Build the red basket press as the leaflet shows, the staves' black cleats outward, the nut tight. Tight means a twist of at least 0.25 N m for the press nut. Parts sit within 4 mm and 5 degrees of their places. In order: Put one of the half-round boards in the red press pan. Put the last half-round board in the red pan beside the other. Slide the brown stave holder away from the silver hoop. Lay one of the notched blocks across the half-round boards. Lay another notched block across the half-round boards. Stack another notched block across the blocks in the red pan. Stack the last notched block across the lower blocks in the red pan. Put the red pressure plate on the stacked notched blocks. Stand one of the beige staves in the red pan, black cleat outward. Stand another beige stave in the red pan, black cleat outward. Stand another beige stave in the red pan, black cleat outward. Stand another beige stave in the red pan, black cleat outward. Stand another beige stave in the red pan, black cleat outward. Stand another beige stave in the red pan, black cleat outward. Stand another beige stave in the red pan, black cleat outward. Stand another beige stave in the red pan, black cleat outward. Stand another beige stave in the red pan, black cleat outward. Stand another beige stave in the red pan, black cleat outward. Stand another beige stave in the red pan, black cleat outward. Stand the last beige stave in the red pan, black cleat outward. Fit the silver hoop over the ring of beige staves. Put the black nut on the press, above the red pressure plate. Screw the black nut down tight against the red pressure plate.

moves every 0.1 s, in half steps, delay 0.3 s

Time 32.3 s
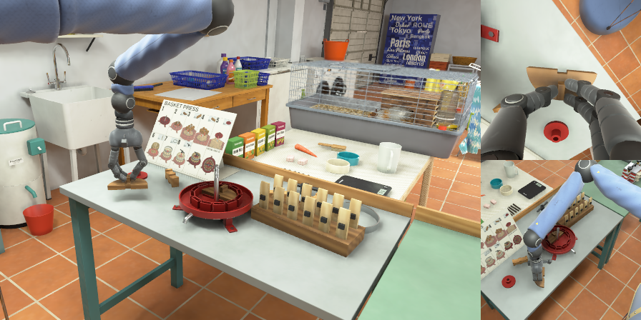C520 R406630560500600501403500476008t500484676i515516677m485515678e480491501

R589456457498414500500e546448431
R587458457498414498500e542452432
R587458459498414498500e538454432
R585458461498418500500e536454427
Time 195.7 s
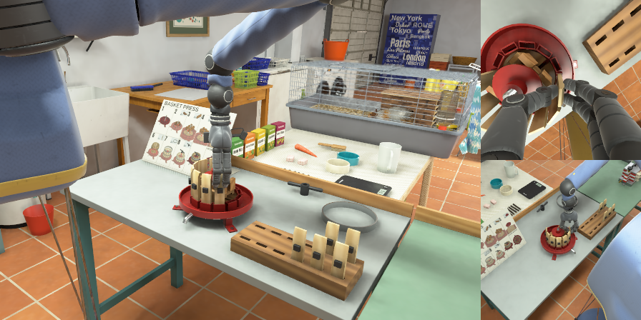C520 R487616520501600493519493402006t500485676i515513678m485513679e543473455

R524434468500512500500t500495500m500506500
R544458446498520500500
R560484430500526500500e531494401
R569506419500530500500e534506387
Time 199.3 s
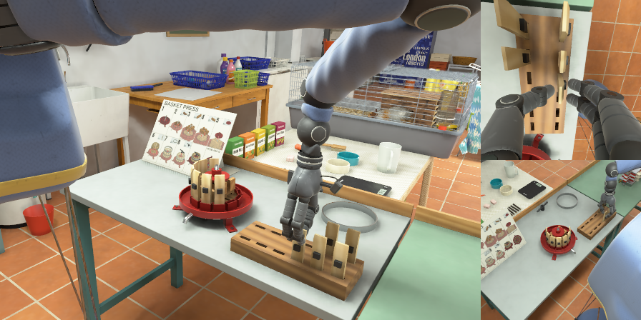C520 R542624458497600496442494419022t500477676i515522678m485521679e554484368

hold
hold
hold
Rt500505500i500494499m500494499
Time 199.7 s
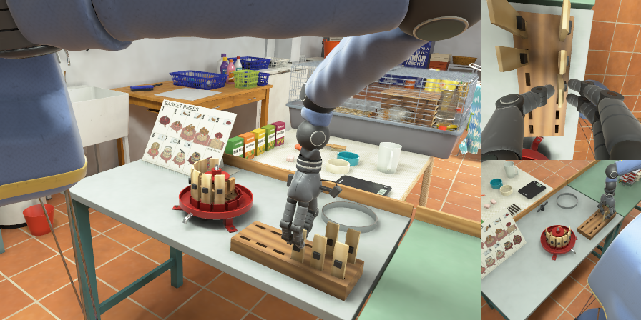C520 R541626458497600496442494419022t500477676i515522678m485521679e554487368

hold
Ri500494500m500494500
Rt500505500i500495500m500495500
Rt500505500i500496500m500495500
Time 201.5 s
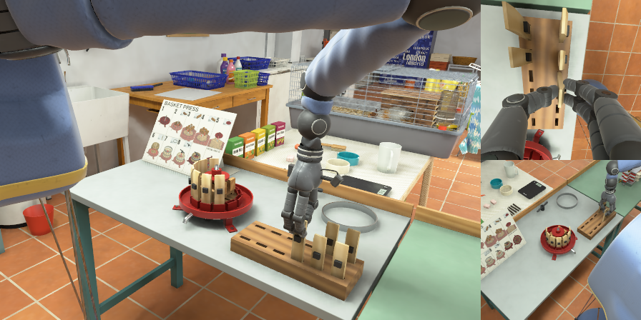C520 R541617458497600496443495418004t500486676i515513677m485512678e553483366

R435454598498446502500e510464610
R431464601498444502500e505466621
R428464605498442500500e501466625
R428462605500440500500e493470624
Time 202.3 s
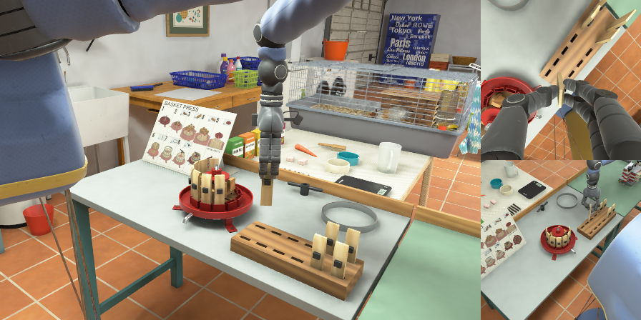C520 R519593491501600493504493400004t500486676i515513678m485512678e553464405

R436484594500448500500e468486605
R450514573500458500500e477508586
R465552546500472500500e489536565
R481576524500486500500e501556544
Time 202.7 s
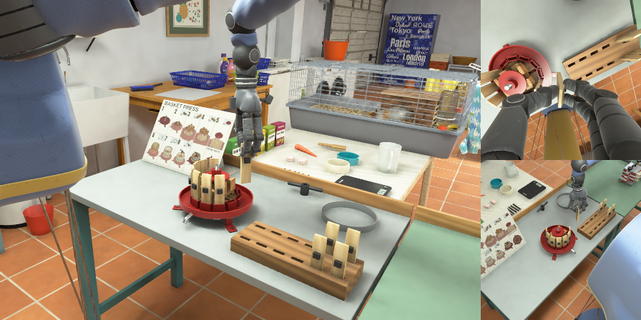C520 R505586512505600493545492411004t500486676i515513678m485512678e547457431

R491582509502494500500e507562527
R498564502e509546509
R496538498
R496514498
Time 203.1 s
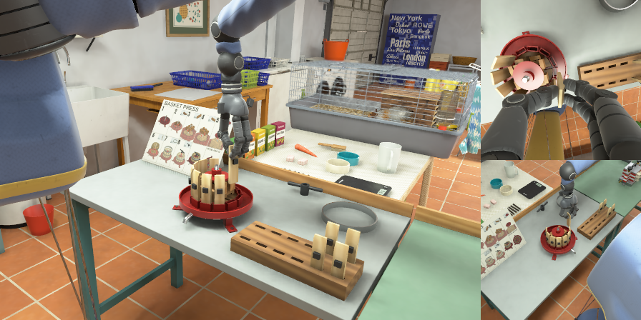C520 R497595524506600493564491424004t500486676i515513678m485512678e543462447

hold
hold
hold
hold
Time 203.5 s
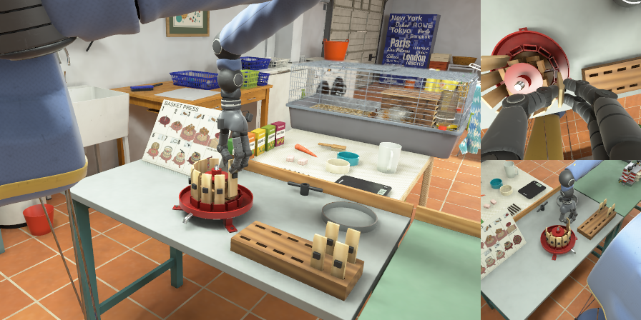C520 R497605524506600494565492424004t500486676i515513678m485512678e544468450

hold
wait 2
R494496503500498500500
R493498505
R493500505500498500500
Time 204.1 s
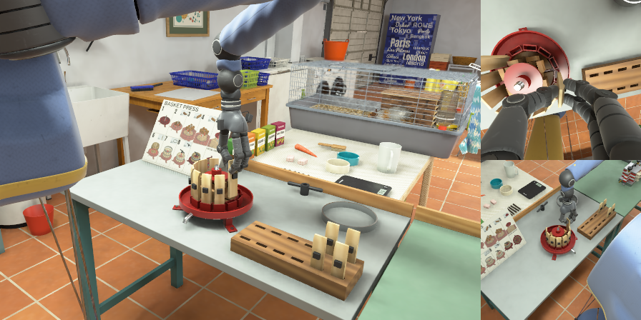C520 R497605524506600495564492424004t500486676i515513678m485512678e544468449

R494504503500498500500
R496512502
R498520500
R498524500
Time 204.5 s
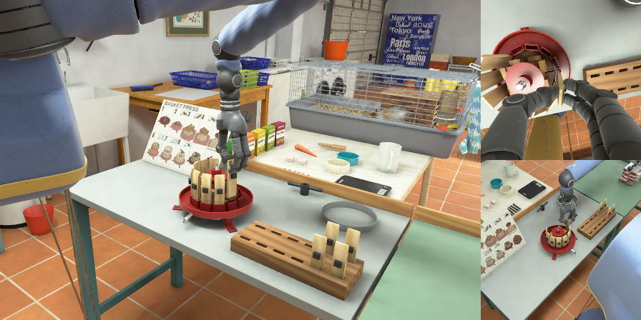C520 R496606525506600495566492425004t500486676i515513678m485512678e544468450

R498524500
R496514500
hold
hold
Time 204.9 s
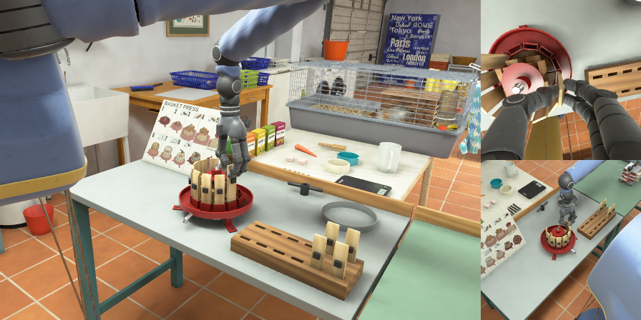C520 R496610525506600495566492425004t500486676i515513678m485512678e544471451

hold
R498508500
R498520500
R498522500
R498516502
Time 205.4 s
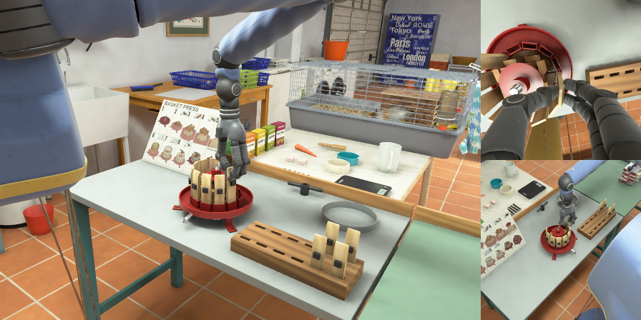C520 R496612525506600495566492425004t500486676i515513678m485512678e544473452

R496510502
hold
hold
hold
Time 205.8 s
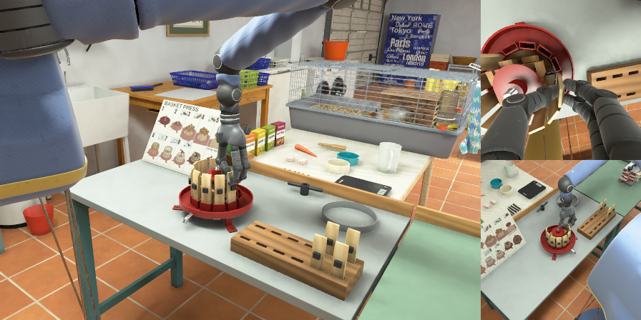C520 R496616525506600495566492425004t500486676i515513678m485512678e544476453

R498494500t500513494i500489496m500489496
R500492498t500501500i500499500m500499500
R498488498t500498500i500501500m500501500
R498482500t500498500i500503500m500503500
R498458500500502500500t500497499i500504499m500504499
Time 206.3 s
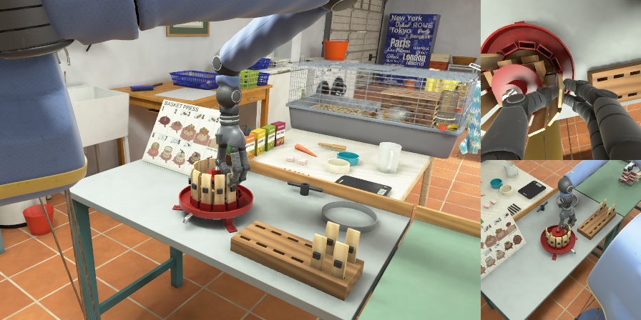C520 R496617525506600495566492425004t500486676i515513678m485512678e544477453

R500436498500506500500t500494500i500507500m500508500
R507426491500520500500t500494500e503454468
R516432484500536500500m500505500e506462460
R527456475500556500500e516486449
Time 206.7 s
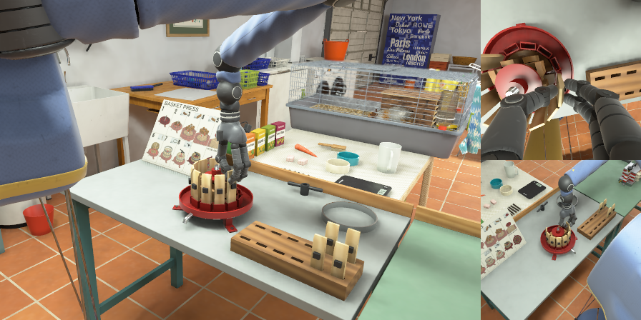C520 R496612524506600495565493425010t500483676i515516678m485515678e545474451

R536482466500572500500e523510440
R544498463500582500500e525526436
R545506461500588500500e525530432
R543508460500588500500e523532432
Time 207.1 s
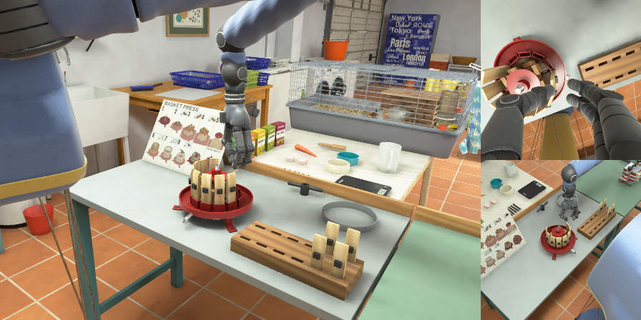C520 R500599521504600494544493411022t500477676i515521678m485521678e546466443

R543508460498588500500e521530432
R543506460500586500500e518526429
R543506460500586498500e509494439
R543506460500588498500e507490438
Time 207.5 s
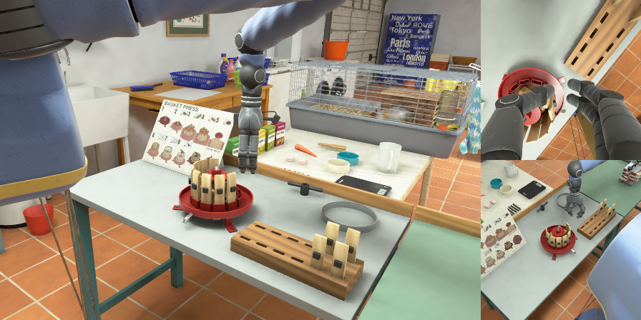C520 R510600513499600494483494402022t500477676i515521678m485522678e551471428

R543504460500586498500e509512433
R545506459500586500500e513532421
R545508459500588500500e511532421
R545508461500588498500e506528428
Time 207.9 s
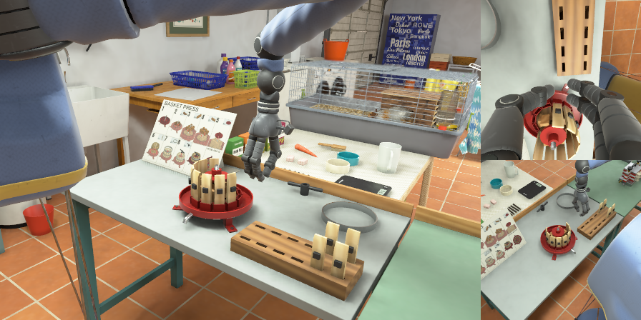C520 R520602504496600495427493432022t500477676i515521678m485522678e554472415

R541506460500586498500e504528428
R541506460500588498500e502530428
R543506458500588498500e500526430
R543508458498588500500e497522437
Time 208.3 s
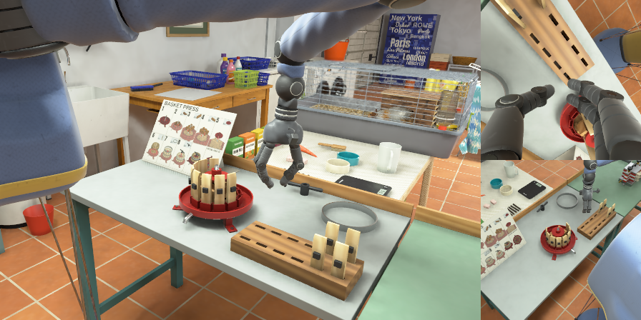C520 R530604496493600499401493489022t500477676i515521678m485522678e556477399

R543506460500586500500
R543506460500588498500
R543504460498588498500
R543506460498588498500e493518449
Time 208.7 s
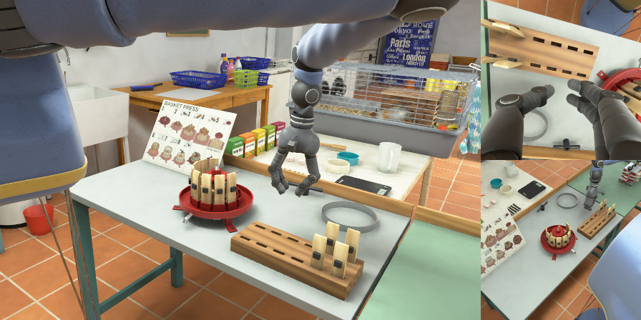C520 R540606487494600503414493551022t500477676i515521678m485522678e556482384

R540506462500586498500e493512455
R540506462500586498500
R541506460500588500500
R541512460498586500500
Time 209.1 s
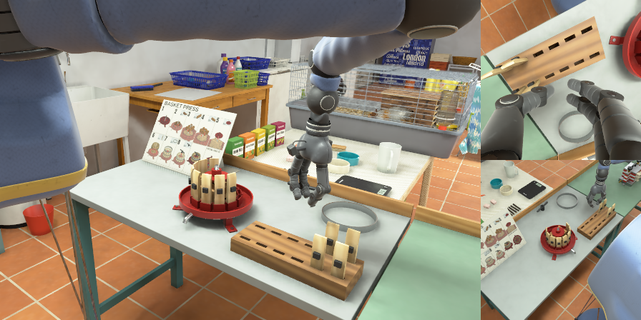C520 R550608479497600505462494592022t500477676i515521678m485522678e555487372

R540512462498580498500e493516471
R529514473500562498500e494514481
R520516480500544498500e496514483
R509512489500526500500
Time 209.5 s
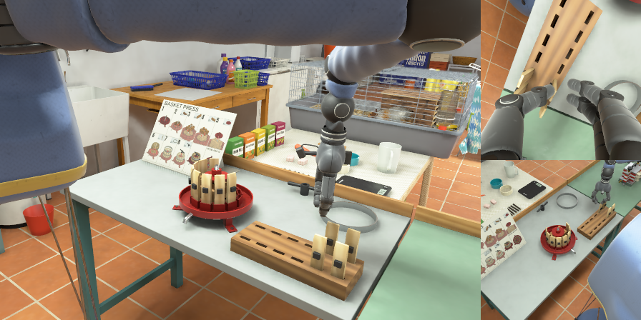C520 R559610471500600506525495597022t500477676i515521678m485522678e553490363

R502508496
hold
R496500502500500498500
R496496502
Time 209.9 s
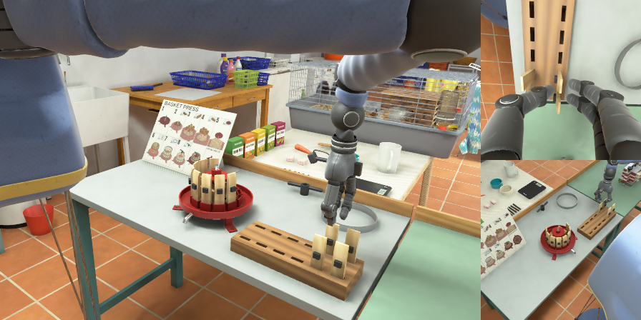C520 R565614466502600505557494582022t500477676i515521678m485522678e552493360

hold
hold
hold
R496506502
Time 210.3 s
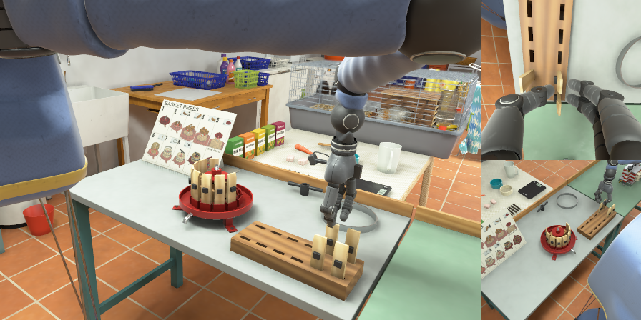C520 R565615466503600505558494581022t500477676i515521678m485522678e552493360

R494516501
R494522501
R496522502
R496522500
R496524500
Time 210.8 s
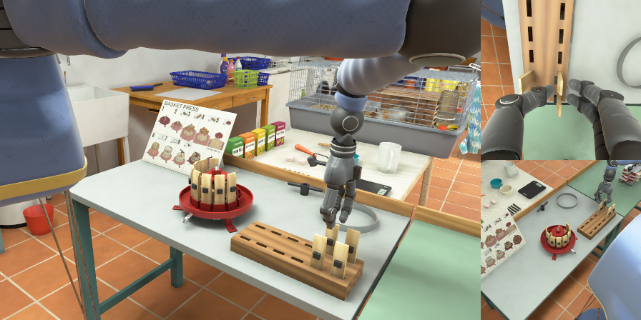C520 R564617466503600505558494581022t500477676i515521678m485522678e552494360

R496524500
R498518500500500500500
R498508500
hold
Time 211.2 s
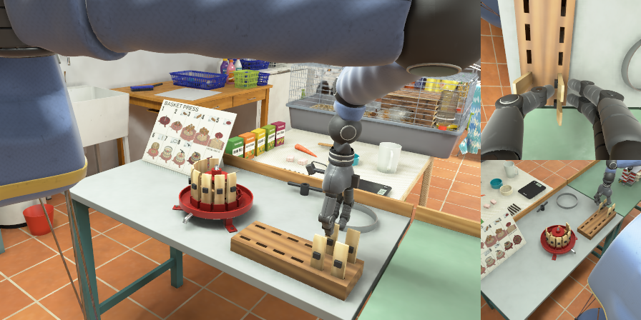C520 R564622466503600505558494581022t500477676i515521678m485522678e553497361

hold
hold
Rt500504500i500495500m500496500
hold
Rt500504500i500495500m500496500
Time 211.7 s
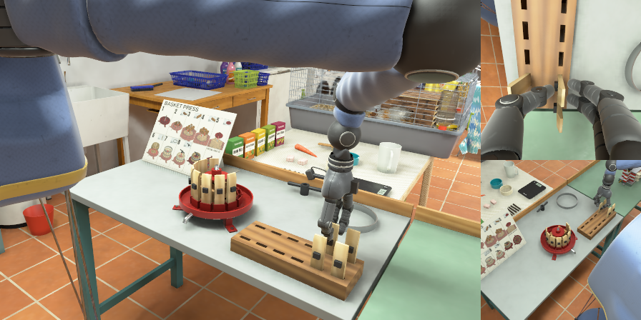C520 R564625466503600505558494581022t500477676i515521678m485522678e553498362

Rt500504500i500495500m500496500
Rt500504500i500495500m500496500
Rt500504500i500495500m500496500
Rt500504500i500494499m500496500
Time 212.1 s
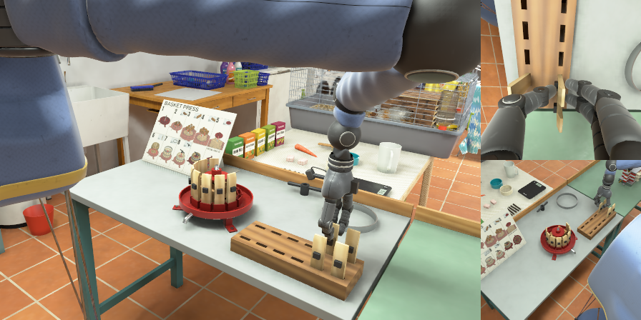C520 R564625466503600505558494581014t500481676i515517678m485518678e553498362

Rt500499500i500500499m500496500
Rt500504498i500495498m500497499
Rt500515494i500488495m500490496
Rt500526487i500480491m500483492
